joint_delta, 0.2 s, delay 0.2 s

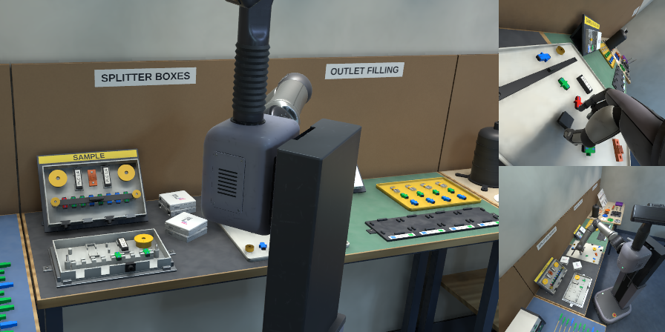R joints 145 76 -12 105 70 74 -22, 269 -485 42, 0 0 -100, -63 -78 0, 25, tips 13 14 104, 13 65 105, 5 36 62, -8 34 55. Torso joints 834. Base. Camera -486 1126 857, 40 -85 -36, -89 -44 6

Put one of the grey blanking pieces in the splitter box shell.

R311501719373698573604501t500500500i500500500m500500500r500500500 B500500500
